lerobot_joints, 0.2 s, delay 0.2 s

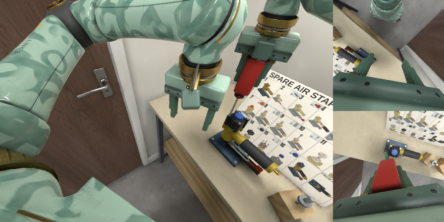R joints 107 2 -80 60 -134 132 13, 529 4 345, 1 0 -100, -1 -100 0, 42. L joints 107 32 -80 122 147 -121 134, 348 97 310, 0 0 -100, 0 100 0, 72. Torso joints 353. Base. Camera 129 39 570, 60 33 -73, 49 -87 0
{"right_j1.pos": 107.1, "right_j2.pos": 1.7, "right_j3.pos": -79.6, "right_j4.pos": 60.4, "right_j5.pos": -134.2, "right_j6.pos": 131.7, "right_j7.pos": 12.7, "right_grip.pos": 38, "left_j1.pos": 107.1, "left_j2.pos": 31.9, "left_j3.pos": -80.3, "left_j4.pos": 122.5, "left_j5.pos": 147.5, "left_j6.pos": -120.9, "left_j7.pos": 133.7, "left_grip.pos": 66, "t1.pos": 353.2, "forward.pos": 0.0, "left.pos": 0.0, "turn_left.pos": 0.0}

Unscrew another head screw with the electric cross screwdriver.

{"right_j1.pos": 108.9, "right_j2.pos": 1.1, "right_j3.pos": -80.5, "right_j4.pos": 58.4, "right_j5.pos": -133.1, "right_j6.pos": 133.1, "right_j7.pos": 10.8, "right_grip.pos": 29, "left_j1.pos": 107.3, "left_j2.pos": 31.9, "left_j3.pos": -80.3, "left_j4.pos": 122.8, "left_j5.pos": 147.6, "left_j6.pos": -120.9, "left_j7.pos": 133.9, "left_grip.pos": 66, "t1.pos": 352.9, "forward.pos": 0.0, "left.pos": 0.0, "turn_left.pos": 0.0}
